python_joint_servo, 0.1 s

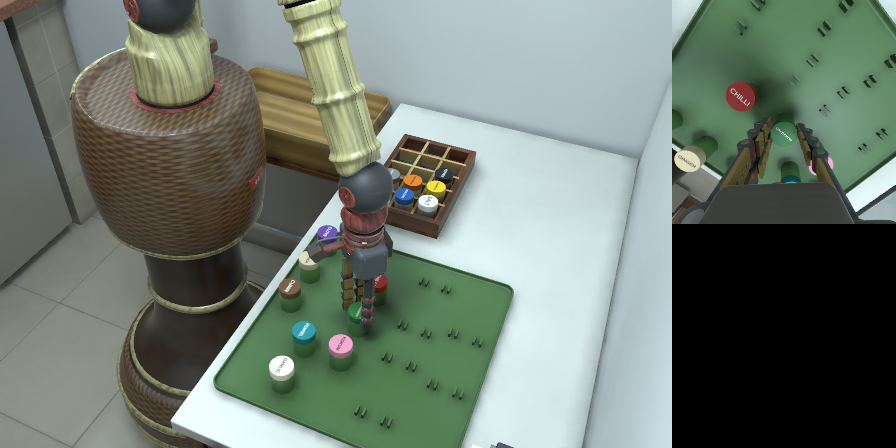R joints 27 31 36 87 0 26 -69, 529 -258 800, 0 0 -100, 66 -75 0, 40. Torso joints 262. Camera 763 -1011 1702, -26 70 -66, 94 35 0
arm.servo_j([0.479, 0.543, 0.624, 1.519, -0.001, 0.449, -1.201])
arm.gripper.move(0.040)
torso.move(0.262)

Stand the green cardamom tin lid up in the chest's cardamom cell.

arm.servo_j([0.479, 0.538, 0.622, 1.523, -0.001, 0.454, -1.200])
arm.gripper.move(0.037)
